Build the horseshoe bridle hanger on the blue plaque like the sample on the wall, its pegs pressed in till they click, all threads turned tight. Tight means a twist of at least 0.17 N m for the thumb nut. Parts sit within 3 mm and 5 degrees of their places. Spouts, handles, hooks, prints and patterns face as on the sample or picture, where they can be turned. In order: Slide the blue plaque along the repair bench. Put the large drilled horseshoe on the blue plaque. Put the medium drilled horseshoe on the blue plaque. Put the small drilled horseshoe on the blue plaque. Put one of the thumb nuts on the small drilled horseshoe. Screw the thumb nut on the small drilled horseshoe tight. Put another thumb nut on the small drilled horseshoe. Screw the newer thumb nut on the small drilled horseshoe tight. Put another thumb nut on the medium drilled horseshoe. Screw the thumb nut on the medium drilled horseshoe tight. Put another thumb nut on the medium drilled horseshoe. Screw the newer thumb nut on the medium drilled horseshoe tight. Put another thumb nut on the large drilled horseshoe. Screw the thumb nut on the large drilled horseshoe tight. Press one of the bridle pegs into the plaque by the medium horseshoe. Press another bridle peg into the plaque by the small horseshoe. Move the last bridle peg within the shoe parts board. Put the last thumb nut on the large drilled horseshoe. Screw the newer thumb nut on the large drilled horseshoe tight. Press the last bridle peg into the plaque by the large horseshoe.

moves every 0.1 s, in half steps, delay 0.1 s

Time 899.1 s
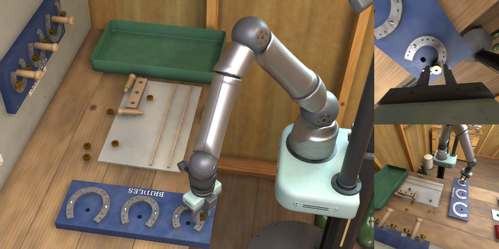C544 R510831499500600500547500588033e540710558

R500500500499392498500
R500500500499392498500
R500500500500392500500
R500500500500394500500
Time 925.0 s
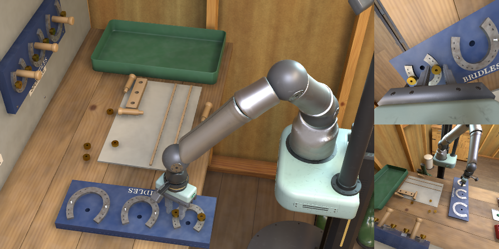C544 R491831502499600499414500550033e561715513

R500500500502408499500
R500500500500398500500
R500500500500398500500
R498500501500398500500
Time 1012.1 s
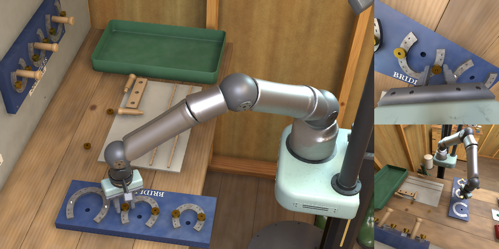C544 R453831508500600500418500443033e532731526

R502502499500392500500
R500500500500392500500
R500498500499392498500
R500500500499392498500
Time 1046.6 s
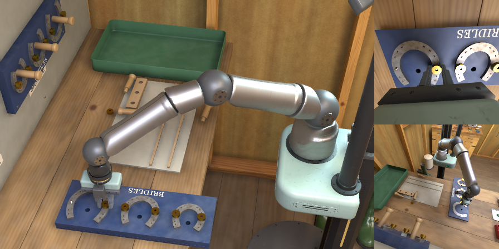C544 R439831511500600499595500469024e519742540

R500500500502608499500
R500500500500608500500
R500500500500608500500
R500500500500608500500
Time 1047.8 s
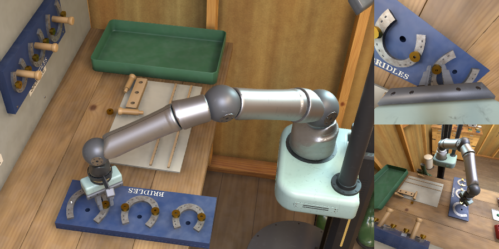C544 R439831511500600500405500469024e524744526

R500500500500608500500
R500500500502608499500
R500500500502584499500
R500500500500538500500
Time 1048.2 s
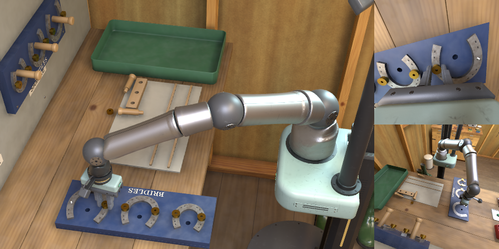C544 R439831511500600500412500548024e525747521

hold
hold
R500500500500500500510
hold
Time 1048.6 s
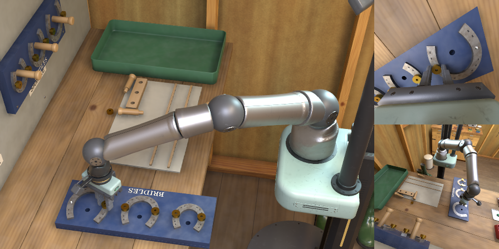C544 R439831511500600500417500556024e525747521

hold
hold
R500500500500492500500
R500500500500454500500
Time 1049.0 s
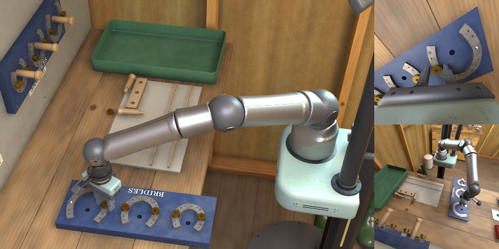C544 R439831511500600500416500554034e525747521

R500500500500412500500
R500500500500394500500
R501500502500392500500
R500500500500392500500
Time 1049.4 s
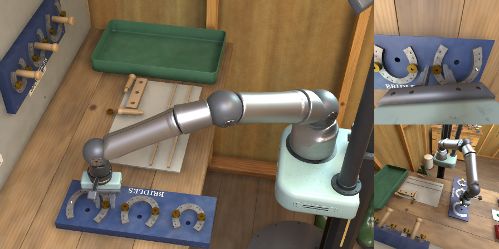C544 R439831511500600500404500472034e524745525

R500500500500392500500
R500500500500392500500
R501500502500392500500
R500500500500392500500
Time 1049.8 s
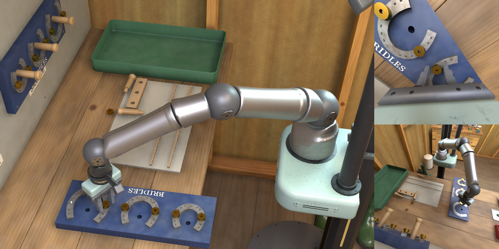C544 R439831511500600500447500415034e522743530

R500500500500392500500e493498514
R500500500500392500500
R499500498500392500500
R500500500500392500500
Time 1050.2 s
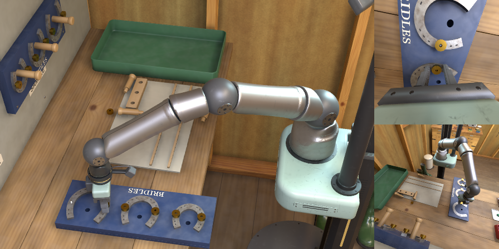C544 R439831511500600500538500408034e521742534

R500500500500392500500
R500500500500392500500
R500500500500392500500
R500500500502392499500
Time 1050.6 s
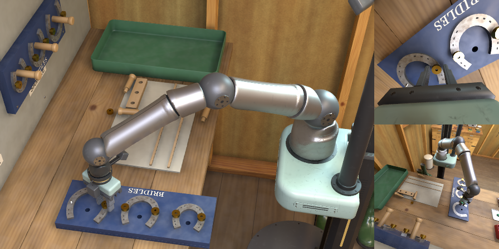C544 R439831510500600500590500457034e519742539

R500502500502394499500
R500502500500394500500
R501500502500392500500
R500498500500390500500
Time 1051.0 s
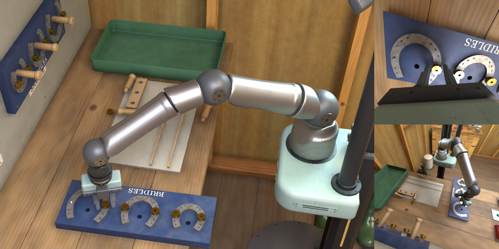C544 R439831511500600500593500538034e517743544

R499500498500392500500
R500500500500392500500
R500500500500400500500
R500500500500440500500
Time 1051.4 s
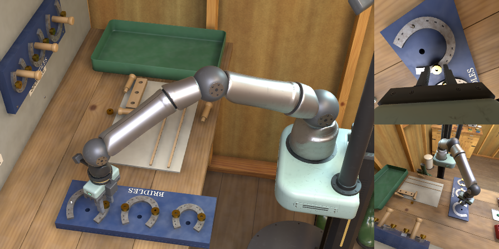C544 R439831511500600500536500593034e516744549

R500500500500480500500
hold
R500500500499500498466
hold
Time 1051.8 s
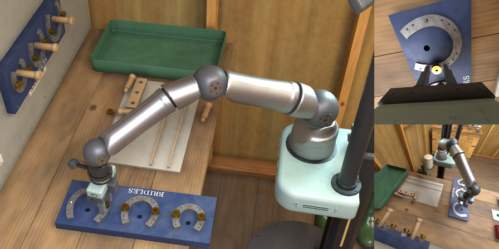C544 R439831511500600500527500596023e515744549

hold
hold
R500502500500508500500
R500502500500546500500
R500502500501588502500
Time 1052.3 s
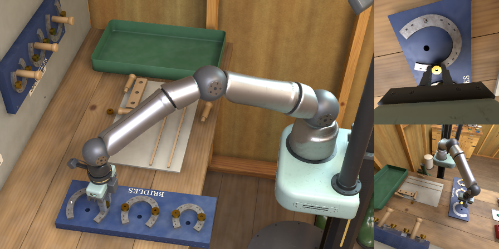C544 R439831511500600500535500594023e516744548

R500502500501606502500e510490475
R500502500500608500500
R500502500500608500500
R500502500500608500500
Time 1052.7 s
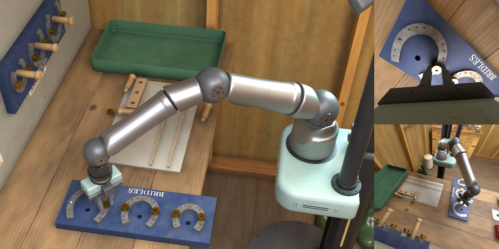C544 R439831511500600500591500540023e518743544

R500500500500608500500
R500500500500608500500
R500500500500608500500
R500500500500608500500
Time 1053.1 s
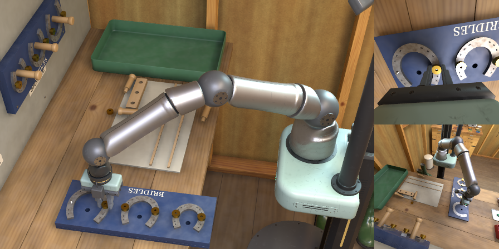C544 R439831511500600500587500450022e519742539

R500500500500608500500
R500500500500608500500
R500500500500608500500
R500500500500608500500
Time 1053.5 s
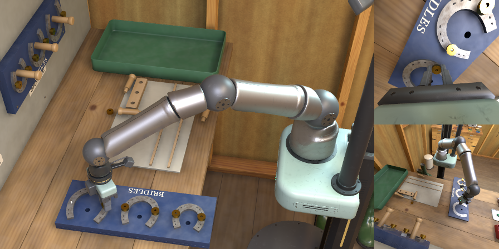C544 R439831511500600500531500405022e521742534

R500500500500608500500
R500500500500610500500e506508469
R500500500500608500500
R500500500500608500500
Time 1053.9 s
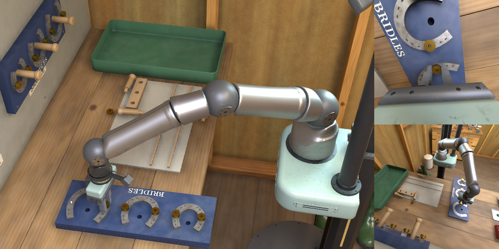C544 R439831511500600500450500414022e523743529

R500500500500608500500
R500500500500608500500
R500500500500610500500
R500500500500606500500
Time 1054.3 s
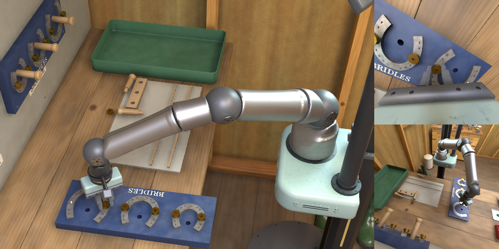C544 R439831511500600500401500488024e524745525

R500500500500578500500
R500500500500544500500
R500500500500520500500
hold
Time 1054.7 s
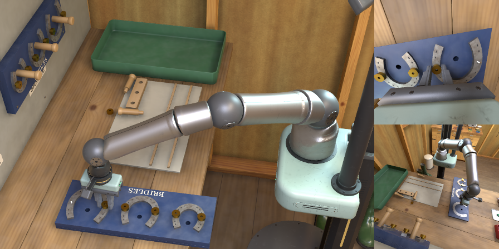C544 R439831510500600500404500527024e525746523

hold
R501500502500526500500
R501500502500550500500
R500500500500542500500
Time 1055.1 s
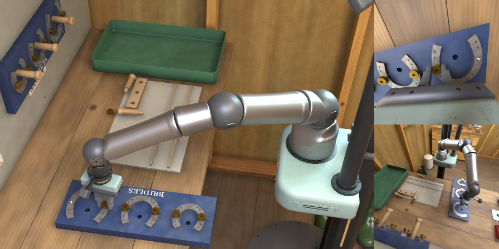C544 R439831511500600500409500541023e525746522

R499500498500526500500
hold
R500500500500508500500
hold
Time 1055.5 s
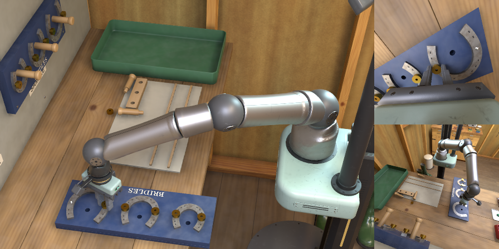C544 R439831511500600500416500554023e525747522

hold
R500500500500502500515
hold
hold
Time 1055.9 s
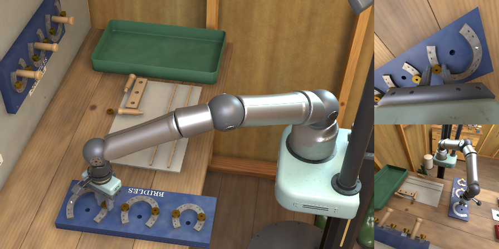C544 R439831511500600500417500555038e525747522

hold
hold
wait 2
R500490500
R503478505
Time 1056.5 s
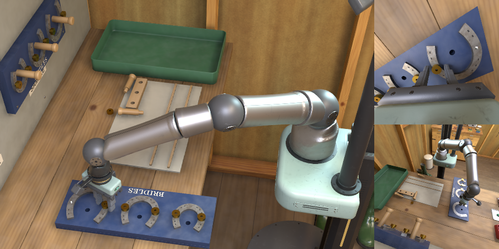C544 R439830511500600500417500556038e525746522

R516468521496498501500
R530468542492498502500
R543478563491496504500
R553492575489494505503
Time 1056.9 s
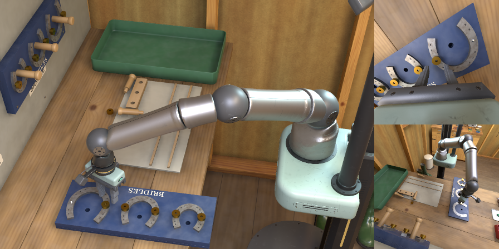C544 R443825517498600496416501555038e531733525

R558498578486494504500e531432539
R557500582486494504500
R557500582488494503500
R559498582486494504500
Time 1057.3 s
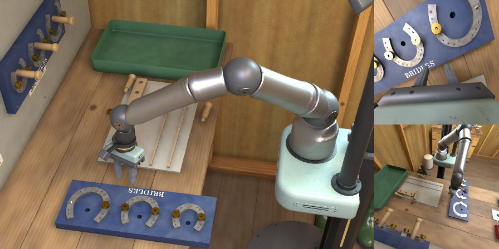C544 R458824538495599485413503550041e537719536

R558498578487492505500
R556500580489492505500
R556500580487494505500
R556498580487494505500
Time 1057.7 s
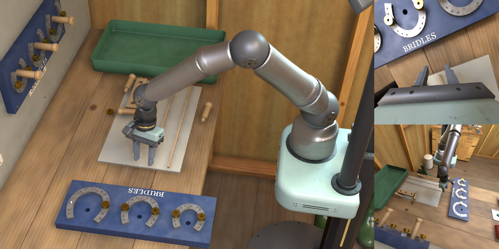C544 R469824553492597476411504545041e542710551

R557498582487494505500
R558500580486494504500
R558498580487494505500
R556498580487494505500
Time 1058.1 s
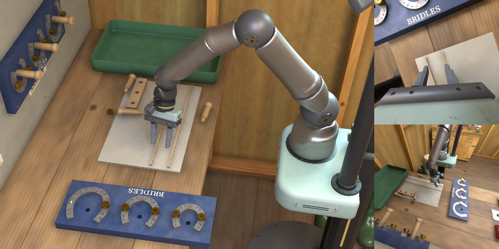C544 R481824572489593465409505541041e546705565

R556498580489494505500
R556500580489494505500e506500548
R558498580487494505500e504504548
R556498580487494507500e503506553
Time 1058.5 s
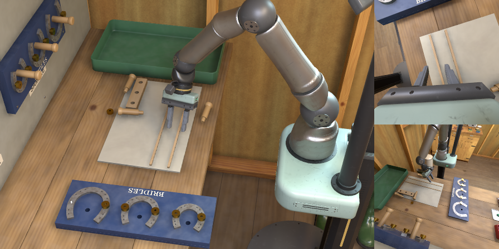C544 R496823592486588455407504535041e548705577

R557498582487494507500
R558500580487494505500
R556500580487496505500
R553500577489496507500
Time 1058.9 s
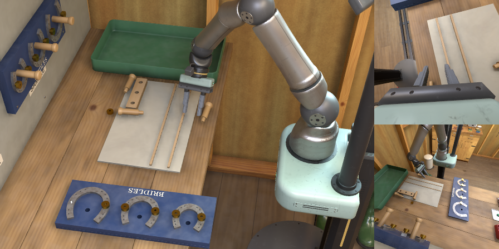C544 R508823610483582446405502531041e548707590

R548510566491496506500
R536518553493496504500
R520524530494498502500
R509524510
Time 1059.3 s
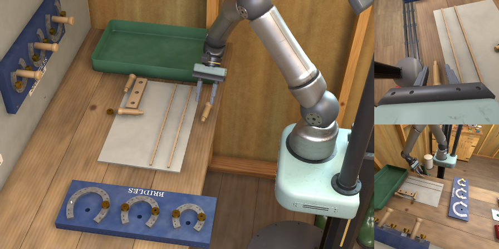C544 R516826622482578441404500529041e547712601

R502518501
R500508500
R498504501
hold
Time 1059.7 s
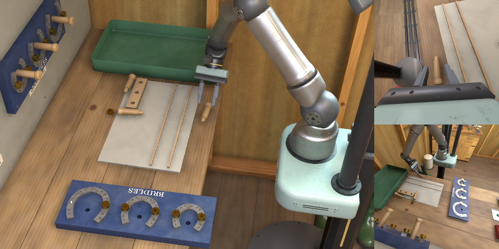C544 R517829622482578440404500529041e546714602

hold
hold
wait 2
R502510499
R502524499
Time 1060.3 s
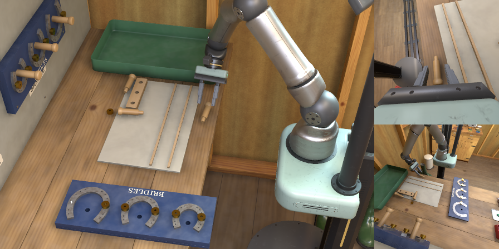C544 R517830622482578440404500529041e546714602

R500536500
R500540500
R500532500
R500520500
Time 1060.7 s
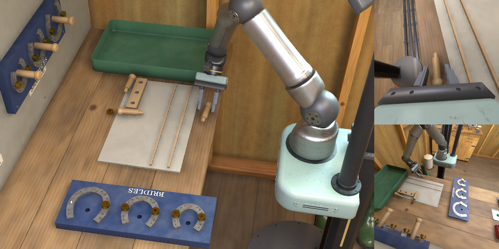C544 R517838622482578440404500529041e542719606

R502510499
hold
R500500500
R498500501502500499460
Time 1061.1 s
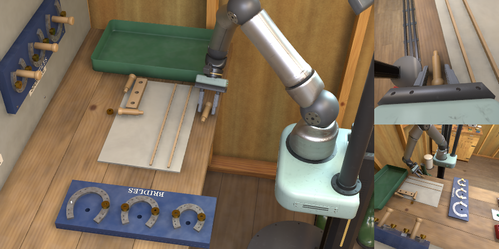C544 R517839622482578440404500529041e542720606

hold
hold
hold
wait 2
R500488500
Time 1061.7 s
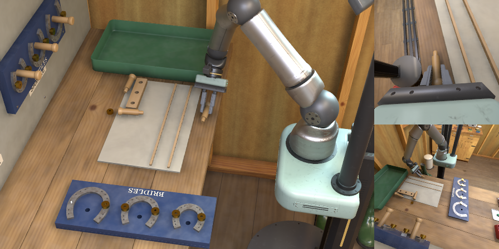C544 R517839622482579441404500529021e542720606

R500472500
R502450499
R500430500
R499418498499498502500
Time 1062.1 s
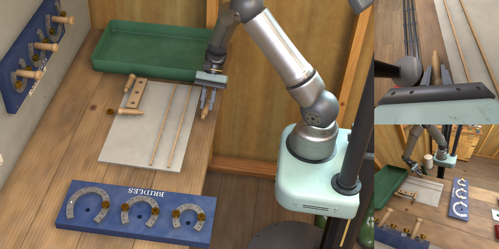C544 R517831622482579441404500529021e547713602

R496420493501496504500
R489434474505490511500
R480454454507482519500
R475476444510478524500e524472459
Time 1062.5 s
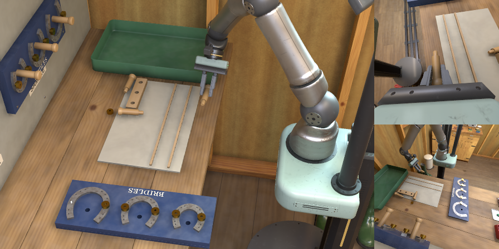C544 R514814616480579442403491521021e556704593

R472492441513478526500e520478464
R472498441511478526500
R475500443511476526500
R474502441513476526500
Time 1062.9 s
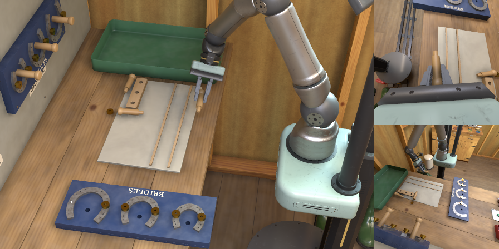C544 R509813605475580445404473505021e560699587

R472500439513476526500
R472500441513478526500
R472500441515478525500
R474500439514476523500
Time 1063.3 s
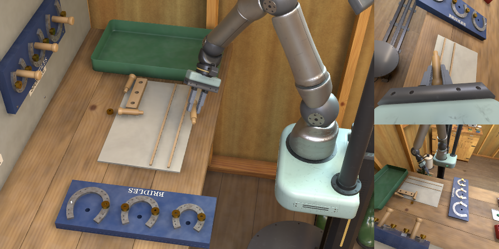C544 R503813591469579448412455484021e564696582

R472498441514476523500
R473498443515478525500
R474498441517478525500
R472500441516478523500
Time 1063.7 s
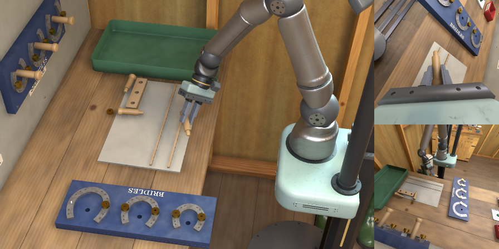C544 R497813578463579451427443463021e567695577

R472500441516476523500
R474498441516476523500
R474498441516478523500
R472500441519478524500
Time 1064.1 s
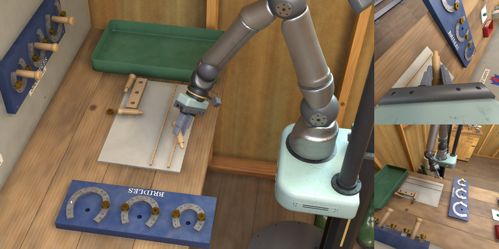C544 R491813564458578454446438443021e567694573

R472500441518478522500
R474500441518478522500
R472500441520478522500
R474498441520478522500
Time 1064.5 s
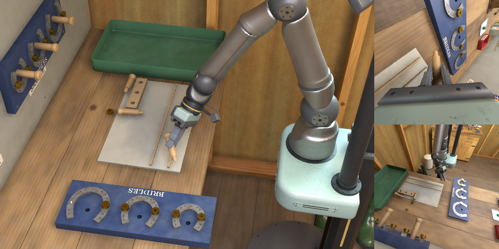C544 R485813551452577458469440427021e566694570

R474498441520478522500
R473498443520478522500
R472498441520478522500
R474500441522478521500
